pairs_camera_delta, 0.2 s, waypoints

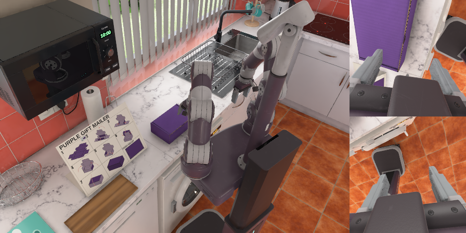R 355 -105 1511, -5 68 73, 80 -41 44, 80. L 67 9 1540, -21 60 78, 73 62 -28, 94. Base. Camera 2137, 2 -73 -69

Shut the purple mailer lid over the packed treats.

R: position x=+0 y=+0 z=-1 rotation rx=+0.1 ry=+0.0 rz=+0.0 | L: position x=+16 y=+11 z=-55 rotation rx=-3.4 ry=+2.9 rz=-3.1 | base forward=+0 left=+1 turn_left=+0.0
